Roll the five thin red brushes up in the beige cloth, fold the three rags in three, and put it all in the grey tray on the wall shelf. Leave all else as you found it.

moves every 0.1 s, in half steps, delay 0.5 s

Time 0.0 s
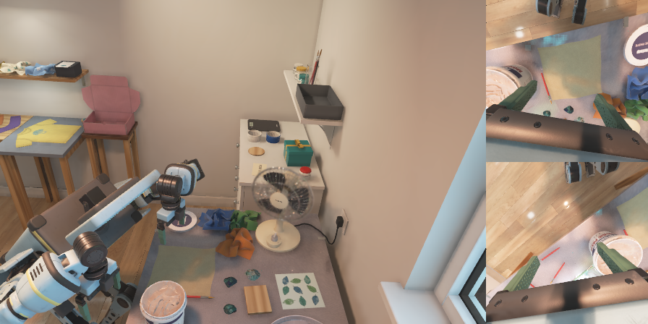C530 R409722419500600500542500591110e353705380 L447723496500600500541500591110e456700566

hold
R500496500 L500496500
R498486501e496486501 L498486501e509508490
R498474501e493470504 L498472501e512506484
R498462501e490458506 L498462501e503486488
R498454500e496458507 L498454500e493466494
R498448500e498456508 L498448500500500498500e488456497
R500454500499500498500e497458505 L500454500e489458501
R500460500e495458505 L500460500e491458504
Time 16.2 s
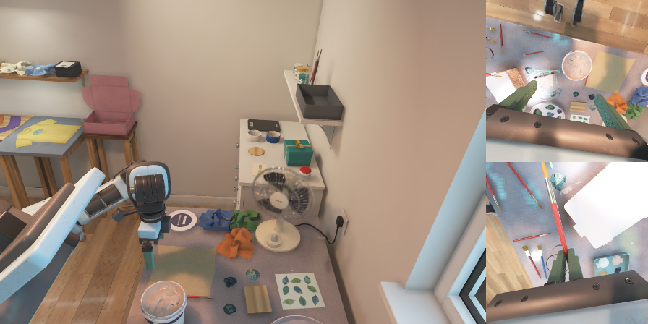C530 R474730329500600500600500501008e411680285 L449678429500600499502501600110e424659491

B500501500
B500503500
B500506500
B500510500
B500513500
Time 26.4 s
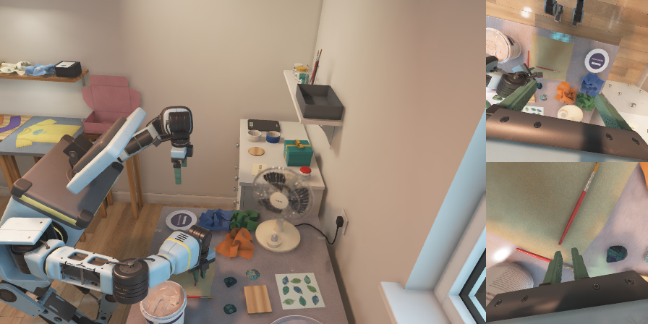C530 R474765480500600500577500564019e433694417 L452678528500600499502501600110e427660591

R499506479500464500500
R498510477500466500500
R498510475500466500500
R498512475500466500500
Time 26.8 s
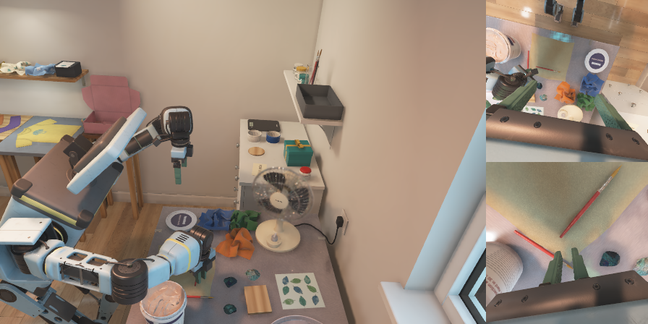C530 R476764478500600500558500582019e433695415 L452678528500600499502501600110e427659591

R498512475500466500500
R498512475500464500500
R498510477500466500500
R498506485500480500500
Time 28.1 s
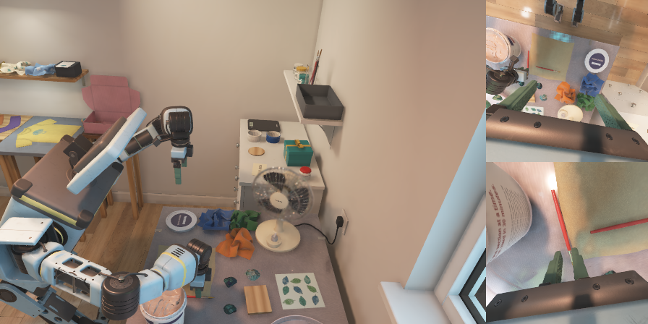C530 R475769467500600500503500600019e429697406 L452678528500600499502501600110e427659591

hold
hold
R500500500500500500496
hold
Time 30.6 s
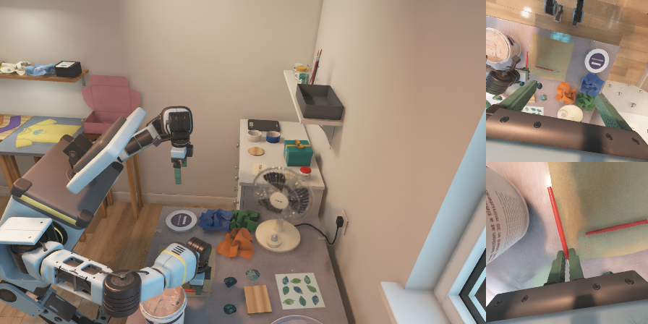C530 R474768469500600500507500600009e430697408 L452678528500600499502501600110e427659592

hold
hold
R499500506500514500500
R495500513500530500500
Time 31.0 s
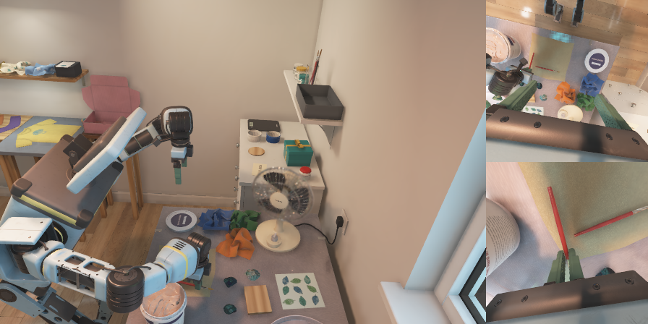C530 R474767474500600500523500597009e431696411 L452678528500600499502501600110e427659592

R493500519500536500500
R495500519500534500500
R495500519500534500500
R494500517500534500500e505492514
R494498517500534500500
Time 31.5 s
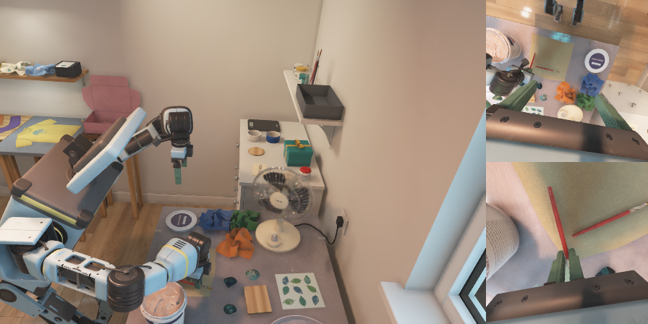C530 R473767475500600500531500595009e432696412 L452678528500600499502501600110e427659592

R494498517500536500500
R495498519500536500500
R496500517500534500500
R496500517500534500500
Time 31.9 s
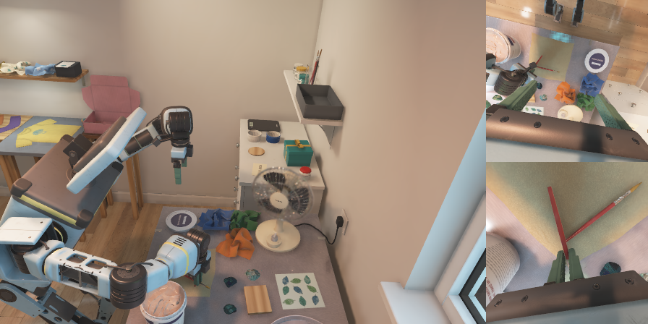C530 R472767479500600500554500584009e433696415 L452678528500600499502501600110e427659591

R494500517500534500500
R494500517500534500500
R494500517500536500500
R496498517500536500500
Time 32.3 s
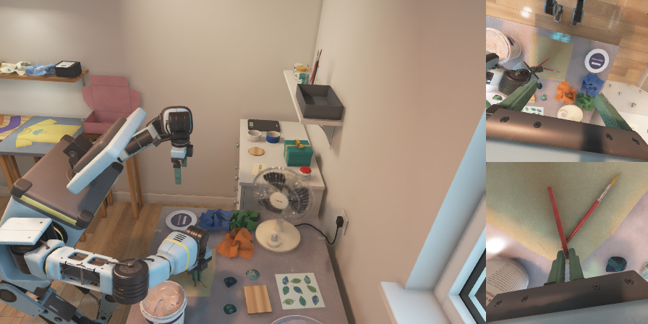C530 R471767483500600500574500567009e433695418 L452678528500600499502501600110e427659591

R496500517500534500500
R494504515500532500500
R495510513500528500500
R495512511500528500500e502502509
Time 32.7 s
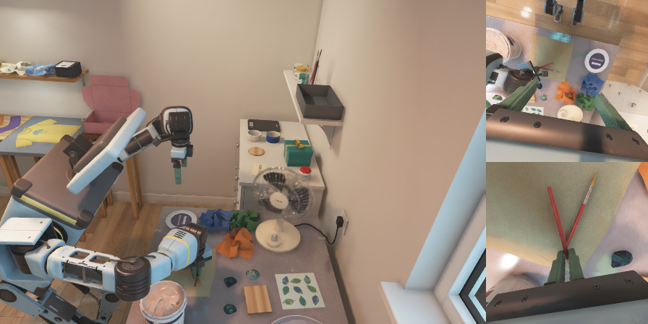C530 R470767486500600500589500546009e434696420 L452678528500600499502501600110e427659591

R497514512500528500500e501498511
R497512512500528498500
R498512510500526498500
R497520505500516500500
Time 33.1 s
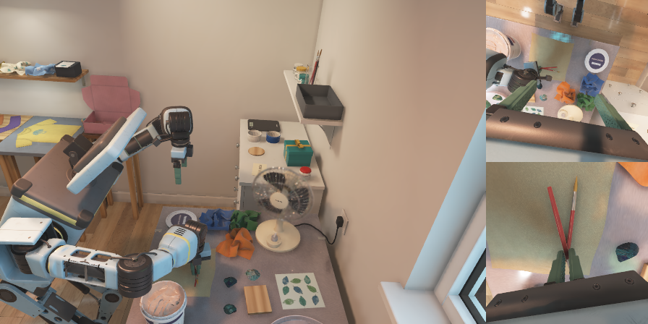C530 R469767490500600500598500522009e435696423 L452678528500600499502501600110e427659591

R498522501
R500514500
R500504500
hold
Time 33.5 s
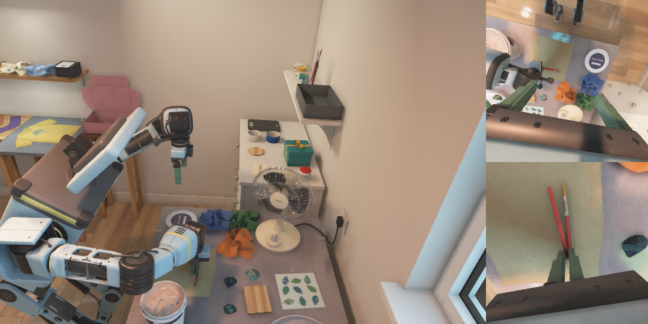C530 R468770492500600500600500501009e435696425 L452678528500600499502501600110e427659592

hold
R500500500500500500509
hold
R500498500
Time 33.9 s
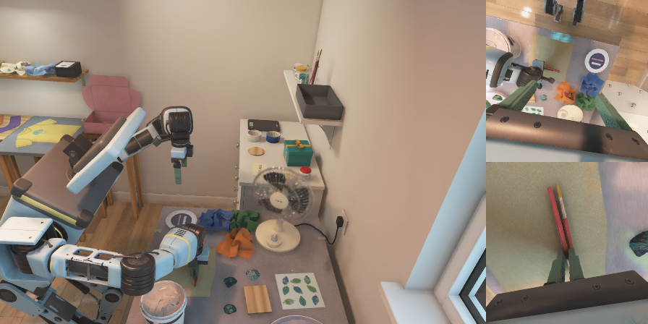C530 R468774492500600500600500497009e435698426 L452678528500600499502501600110e427659592

hold
hold
hold
hold
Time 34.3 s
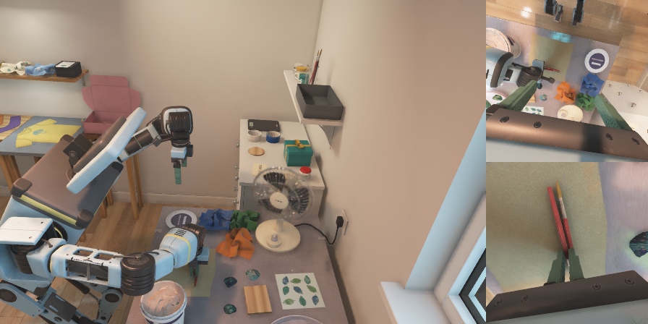C530 R468774493500600500600500497017e435698426 L452678528500600499502501600110e427659592

R500484500
R500468500
R502458500
R500462500
R500476500
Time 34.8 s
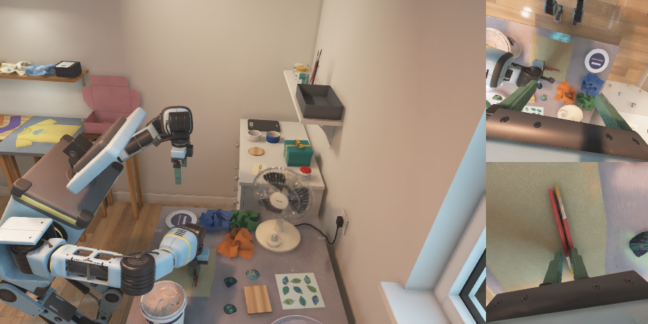C530 R467773493500600500600500497018e435698426 L452678528500600499502501600110e427659592

hold
hold
hold
hold
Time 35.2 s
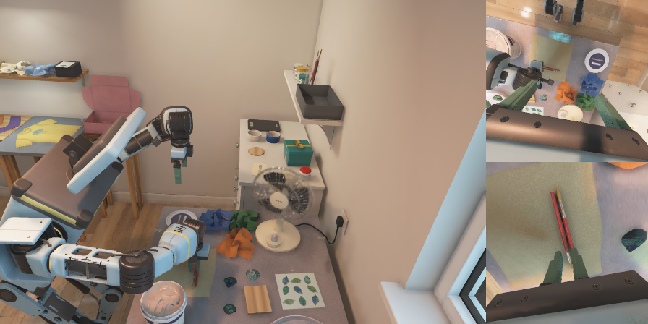C530 R467766493500600500600500497018e435694425 L452678528500600499502501600110e427659592

R495468488500500500506
R487436476
R485420469
R483424469
R482430465
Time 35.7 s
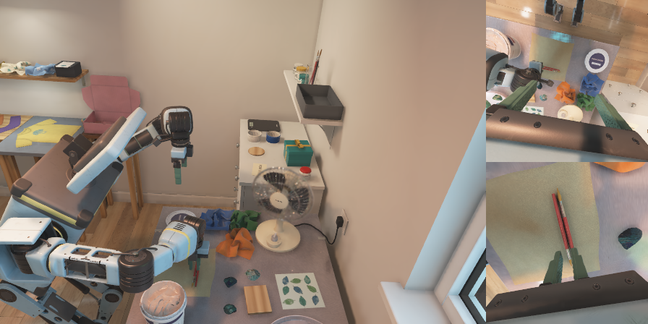C530 R468765493500600500600500497018e435694425 L452678528500600499502501600110e427659592

R478438455e475462451
R473454442e471468443
R468470430
R464482419
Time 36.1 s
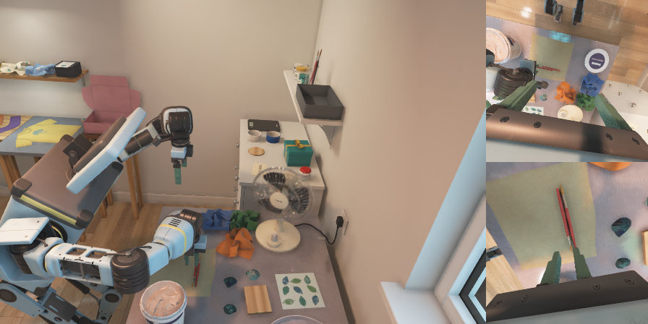C530 R464750487501600500600499497024e432686417 L452678528500600499502501600110e427659592

R460490410
R459492407
R459492407
R460494410500500502500e432504424
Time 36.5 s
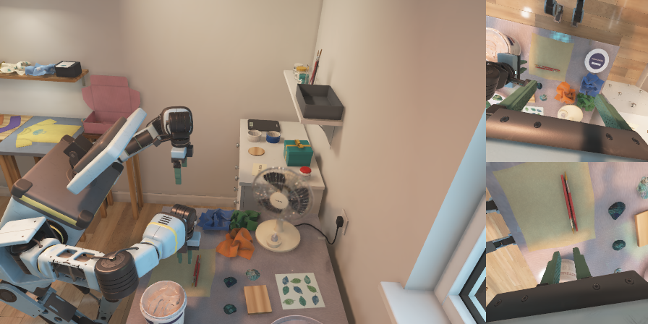C530 R459740475501600500600499497024e426679405 L452678528500600499502501600110e427659591

R460494410e429508429
R461494408e422512431
R459498406e415518434
R459502406e413522442
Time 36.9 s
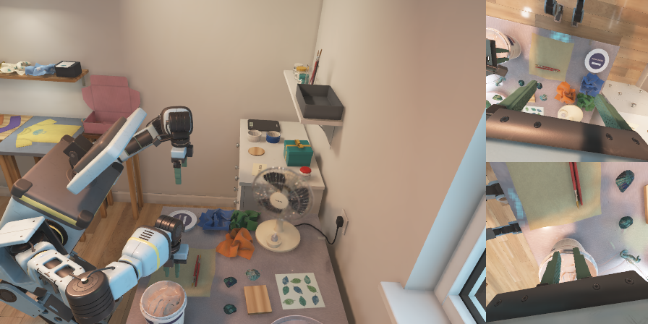C530 R450738455501600500600499497024e414681387 L452678528500600499502501600110e427660591

R462502404e410528447
R462506404e408528455
R462508402
R462510402
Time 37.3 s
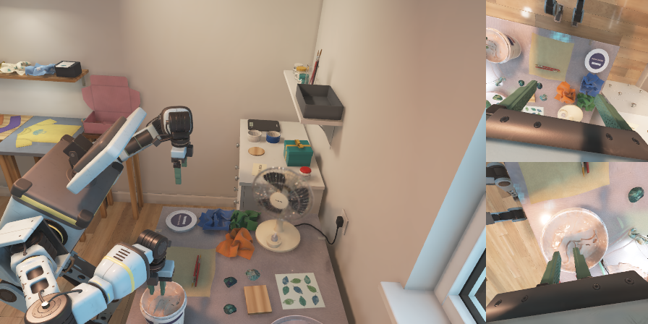C530 R442737435500600500600500497024e397683372 L452679528500600499502501600110e427660591

R460510402
R460510402
R462510402
R466516411
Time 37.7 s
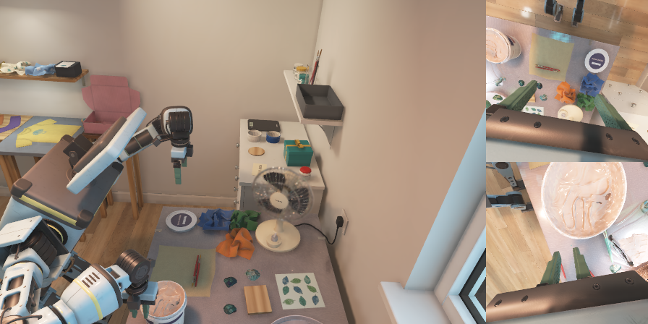C530 R434738414500600500600500497024e377689362 L452678528500600499502501600110e427659591

R470524422
R478538441
R485552459
R492564475e481514503
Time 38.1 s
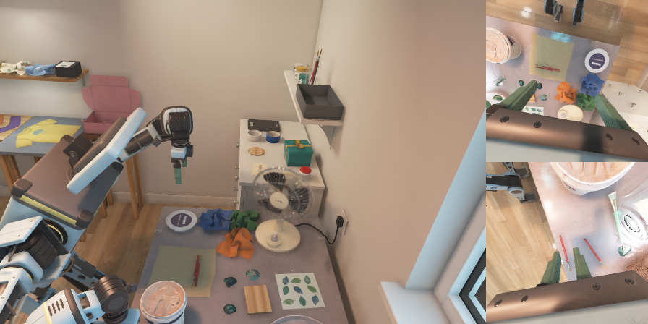C530 R425740393500600500600500497024e357697358 L452678528500600499502501600110e427659591

R494570484e487512503
R495572488e491508502
R494566490e493506502
R495544495e498500500
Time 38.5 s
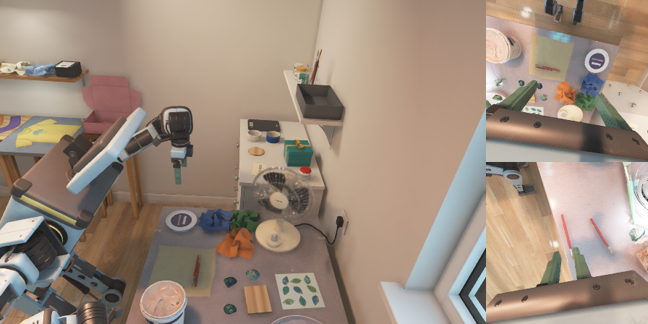C530 R420748380500600500600500497024e347701358 L452678528500600499502501600110e427659591

R500514498
hold
hold
hold
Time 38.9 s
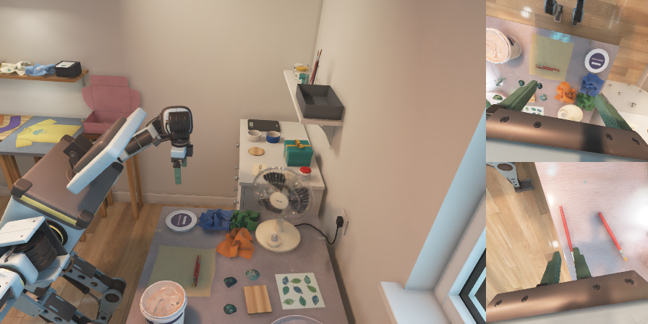C530 R419763377500600500600500497024e344703358 L452678528500600499502501600110e427659591

hold
R503516503
R507532506
R509538506500498500500
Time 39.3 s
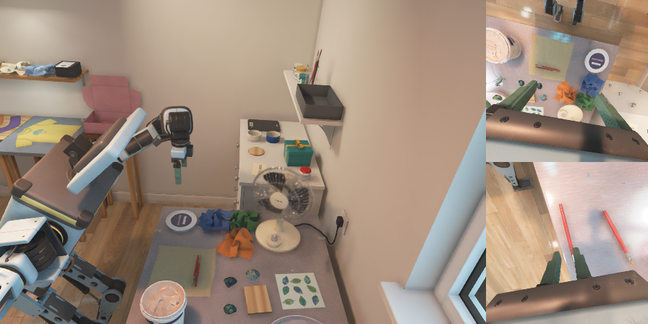C530 R419765377500600500600500497024e344703358 L452678528500600499502501600110e427659591

R509538506
R503534505
R500528502
R500516500
hold
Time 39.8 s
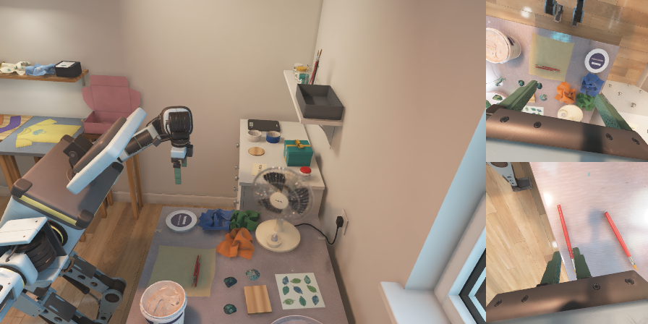C530 R420770378500600500600500497024e347702358 L452678528500600499502501600110e427659591

hold
hold
R500500500500500500496
hold
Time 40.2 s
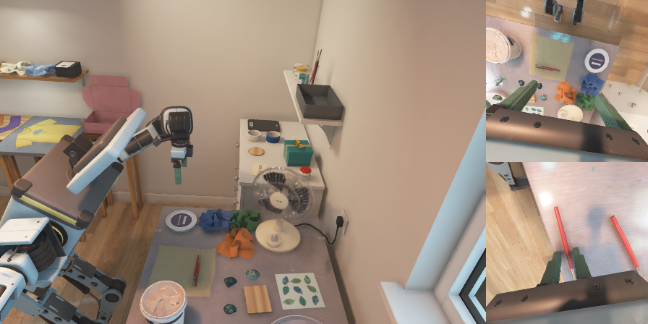C530 R421776378500600500600500498024e349702358 L452678528500600499502501600110e427659591

R500500500500500500496
hold
R500500500500500500496
hold
R500500500500500500497
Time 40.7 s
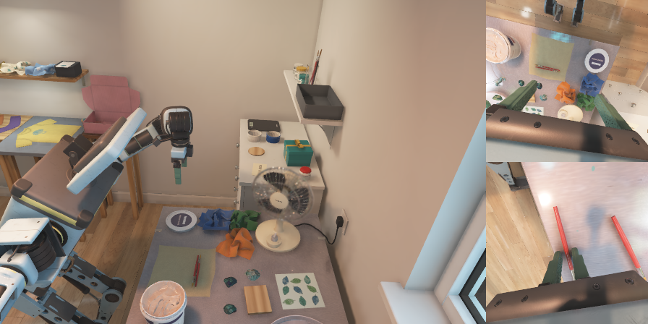C530 R421776378500600500600500498020e349702358 L452678528500600499502501600110e427659591

hold
R500500500500500500497
hold
hold
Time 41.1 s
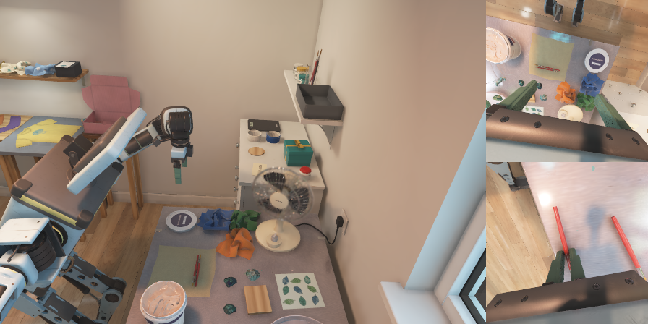C530 R421776378500600500600500498012e349702358 L452678528500600499502501600110e427659591

hold
R500482498
R500464498
R502454500
R506450501
R509442504
R513434507
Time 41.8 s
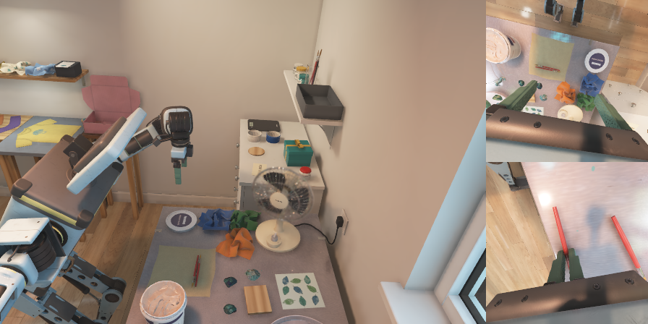C530 R421776378500600500600500498009e348702358 L452678528500600499502501600110e427659591

R516426510
R519422513500502502500
R522426520
R523436532
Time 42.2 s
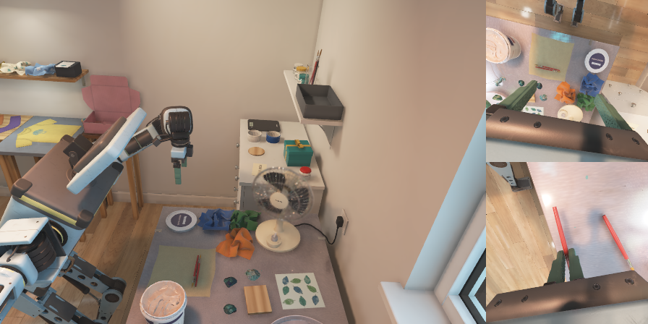C530 R422766378500600500600500498009e347701358 L452678528500600499502501600110e427659591

R526452552
R532468572
R534480589e570472507 Le500500500
R536488597e577466513
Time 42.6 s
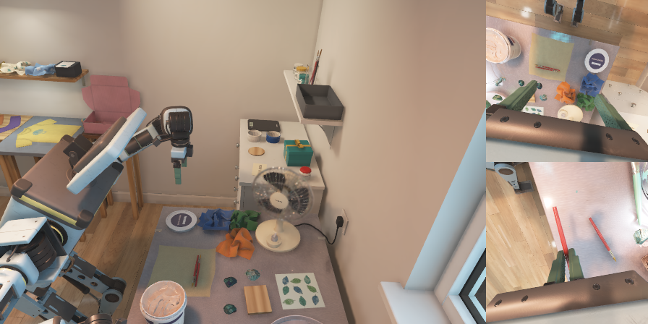C530 R425749381500600500600500497009e352699358 L452678528500600499502501600110e427659591

R537490600e584466519
R537494602e586466525
R537492602502500499500
R537490602
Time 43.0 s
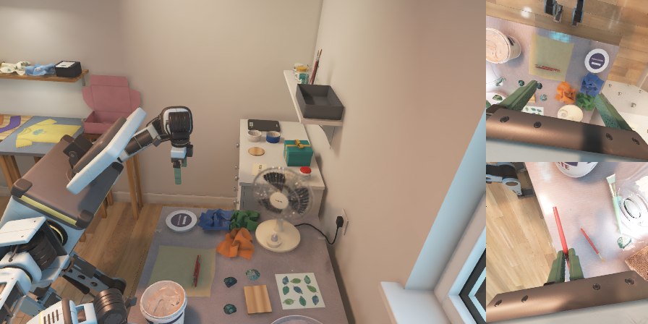C530 R431740393500600500600500497009e365695359 L452678528500600500502500600110e427659591

R537494602
R537496602e589472557
R537500602e585472564
R537504602
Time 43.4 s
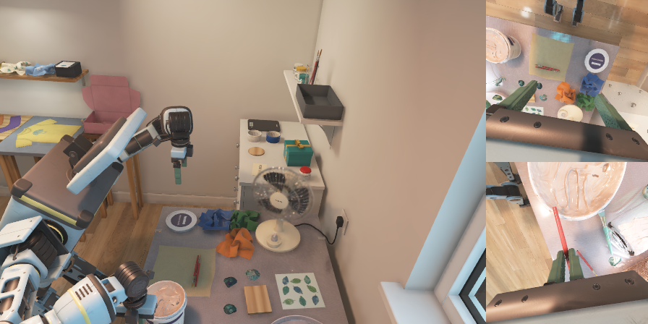C530 R438738415500600499600500497009e384687364 L452678528500600500502500600110e427660591

R539510602
R538510604
R538512604e569492587
R538512604
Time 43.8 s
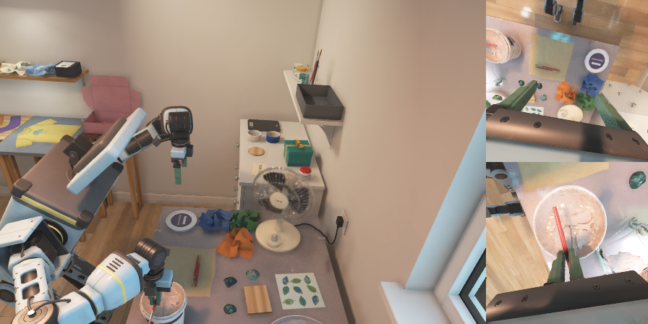C530 R446737437500600500600500497009e403681376 L452678528500600500502500600110e427659591

R535518599
R531524592
R525532580
R517542572
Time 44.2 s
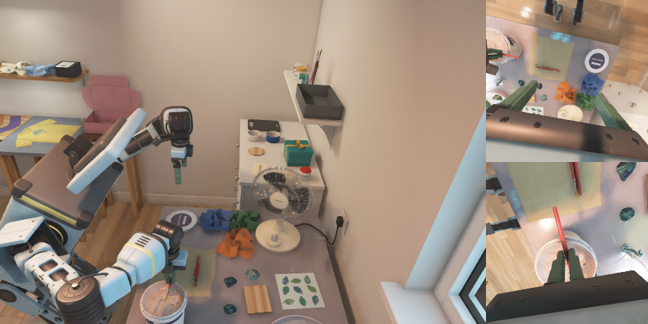C530 R454739459500600500600500497009e420679394 L452678528500600500502500600110e427659591

R511552564e524520562
R508556558
R508556551
R506556543
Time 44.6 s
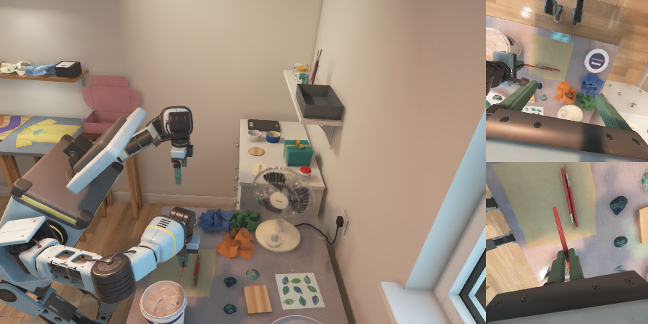C530 R461743480500600500600500497009e430682412 L452678528500600500502500600110e427659591

R505554530
R503552519
R500550508
R500546502
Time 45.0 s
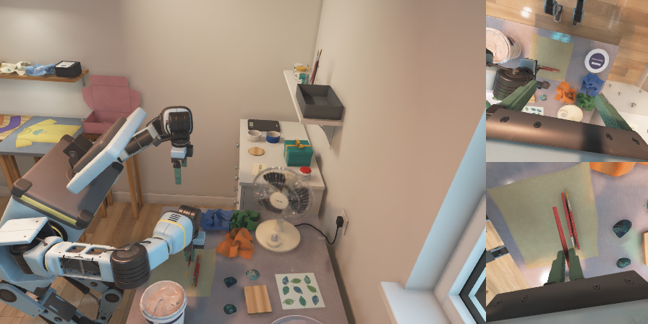C530 R464754493500600500600500497009e435687425 L452678528500600499502501600110e427659591

R500538500
R500530500
R500518500
R500506500
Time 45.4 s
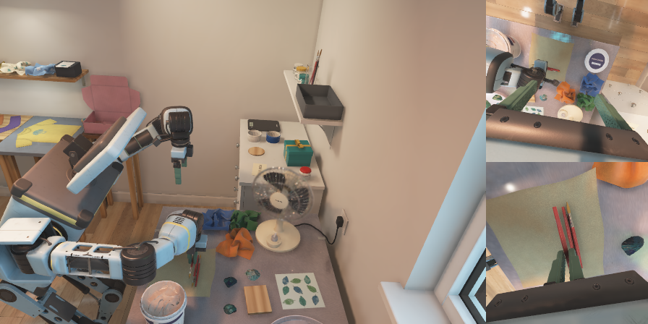C530 R465766499500600500600500497009e436694430 L452678528500600499502501600110e427659591

R500500500
hold
R500500500500500500509
hold
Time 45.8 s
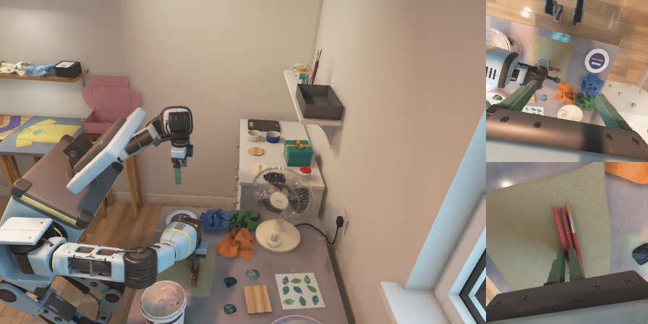C530 R465773499500600500600500497009e436698431 L452678528500600499502501600110e427659591

hold
R500498500
hold
hold
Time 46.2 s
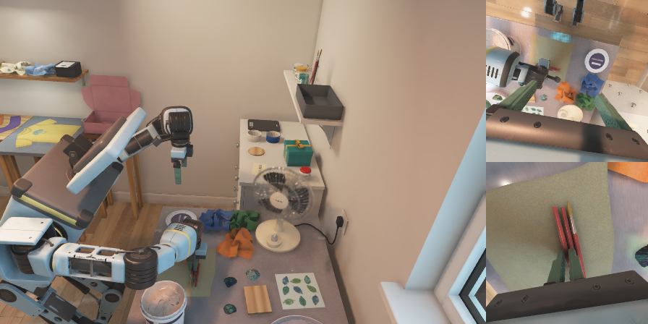C530 R465774499500600500600500497009e436698431 L452678528500600499502501600110e427659591

hold
R500484498
R500468498
R500458500
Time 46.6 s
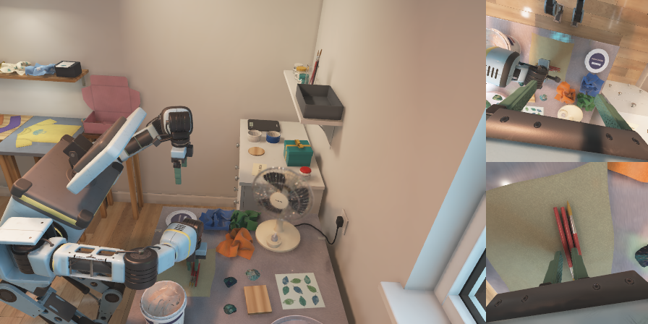C530 R465773500500600500600500497018e436698431 L452678528500600499502501600110e427659591

R500462502
R500476500
hold
hold
hold
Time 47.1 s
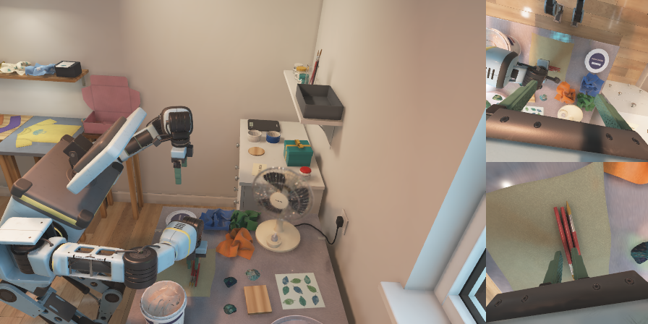C530 R465769499500600500600500497018e436695430 L452678528500600499502501600110e427659591

R498468485500500500506
R496436468
R496420460e487448460
R494424459
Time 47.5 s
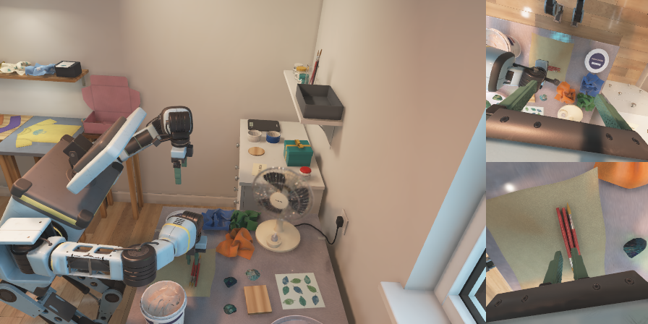C530 R465765499500600500600500497018e436693430 L452678528500600499502501600110e427659591

R493430455
R490440448
R488454433500496502500
R485470420500492502500
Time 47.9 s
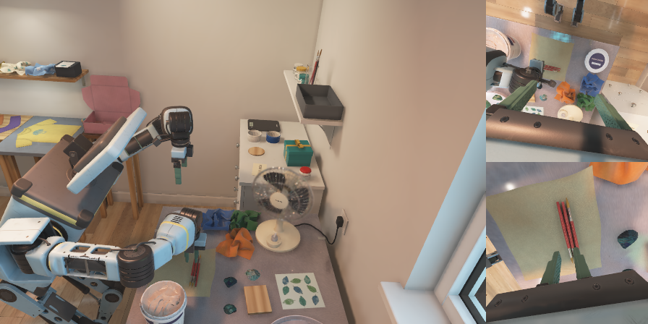C530 R464754494500600500600500497024e434687424 L452678528500600499502501600110e427659591

R483482409500490500500
R483490403500490500500
R483494401500492500500e451500422
R483494401498492500500e446500425
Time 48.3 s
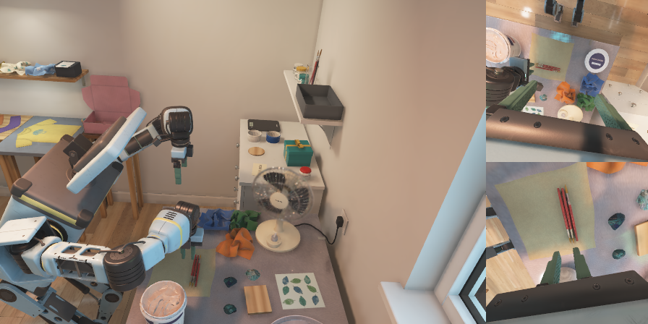C530 R462741482500600500600500498024e430680412 L452678528500600499502501600110e427659592

R483492401498490501500e444504428
R483492401500490502500e441510432
R484496399500492500500e436512435
R484498397500492500500e434514441
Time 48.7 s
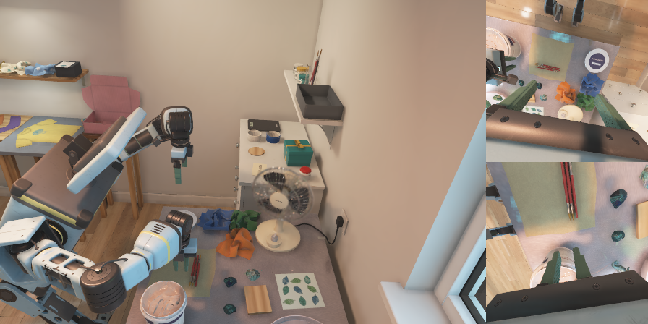C530 R458738462500600501600500505024e420680395 L452678528500600499502501600110e427659592

R486500398498490501500e437518447
R489504396498488501500e437518454
R491508395500486500500e434518457
R493508393500486500500
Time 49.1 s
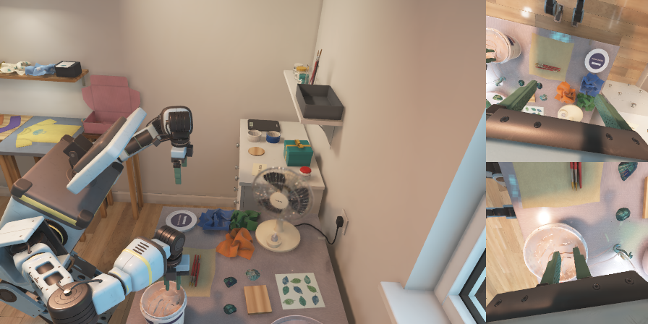C530 R455737441500600501599500512024e407682379 L452678528500600499502501600110e427660591

R491510393500488500500
R491510393498488500500
R493510393498488500500
R493510395500488502500
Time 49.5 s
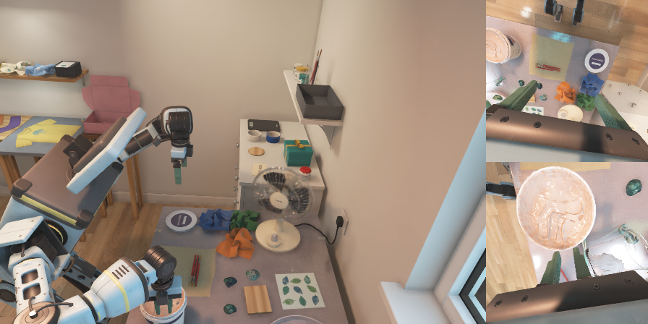C530 R452737418500600500598500521024e393686369 L452678528500600499502501600110e427659592

R493516403500488502500
R492524416498488500500
R495540435498492500500
R497554454
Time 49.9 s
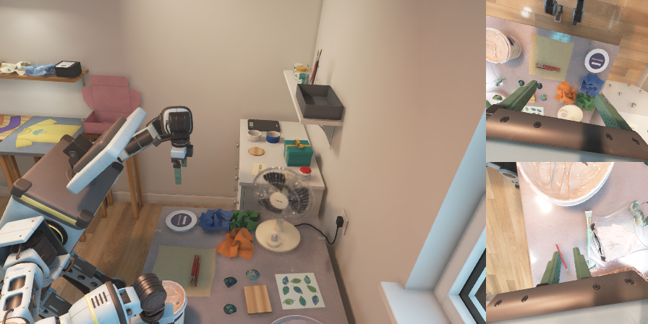C530 R451739395500600500596500529024e381690363 L452678528500600499502501600110e427659592

R499568471
R498574481
R497576487e500508498
R497572487e504506501
